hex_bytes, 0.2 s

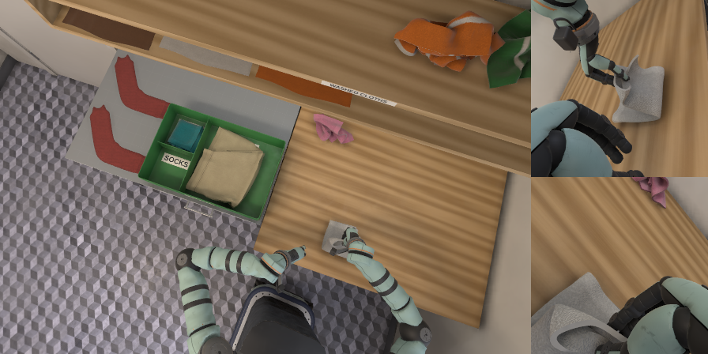R 302 1209 6, -8 96 -26, 28 27 92, 6, tips 13 27 105, 18 46 106, 4 45 106. L 104 1150 -45, 0 100 1, -90 0 -44, 18, tips 13 -24 104, 17 -55 105, 3 -55 105. Base. Camera 2073, 0 98 21, 100 0 0

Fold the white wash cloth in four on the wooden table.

7FB8A383B8938077FEFFF800800800800800800800800800800800800800800800C6F800800800800800800800800800800800800
